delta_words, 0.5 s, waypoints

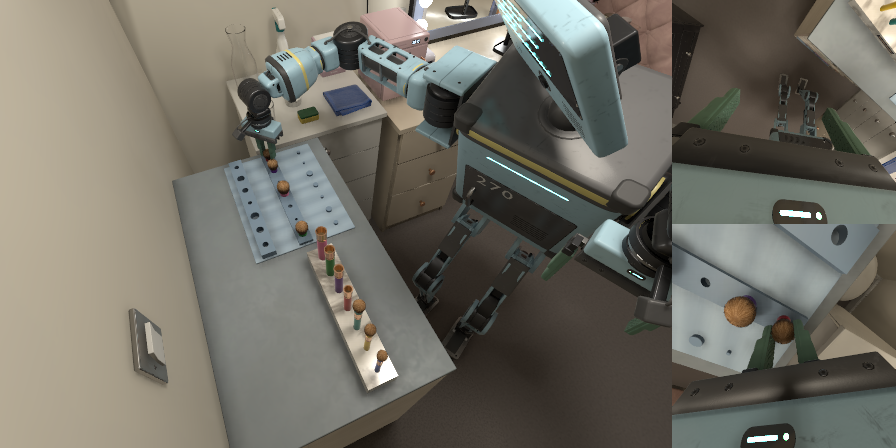R -225 774 824, 1 100 0, -91 1 41, 25. L 361 476 204, 0 100 0, -73 0 69, 110. Base. Camera 818, -1 82 58, 100 1 0

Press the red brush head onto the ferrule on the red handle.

R right 1 up 32 near 2 close 25 L right 0 B500500500
